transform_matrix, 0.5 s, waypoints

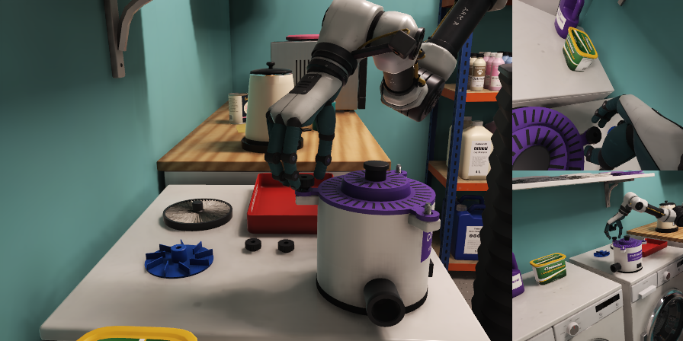R 538 -445 173, 1 1 -100, 87 -50 0, 38, tips 15 20 124, 24 73 126, 7 73 125, -10 40 64, -21 39 59. Base. Camera 1108 -275 354, -88 -38 -28, -38 92 -3
matrix: 0.498 0.867 0.007 0.538 0.867 -0.498 0.008 -0.445 0.010 0.002 -1.000 0.173; gripper: 0.038; thumb: 0.015 0.020 0.124; index: 0.024 0.073 0.126; middle: 0.007 0.073 0.125; ring: -0.010 0.040 0.064; little: -0.021 0.039 0.059
base: 0.000 0.000 0.000

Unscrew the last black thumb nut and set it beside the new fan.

matrix: 0.992 -0.124 0.005 0.539 -0.124 -0.992 0.000 -0.445 0.005 0.000 -1.000 0.172; gripper: 0.027; thumb: 0.015 0.025 0.124; index: 0.024 0.067 0.126; middle: 0.007 0.068 0.125; ring: -0.010 0.040 0.066; little: -0.021 0.039 0.060
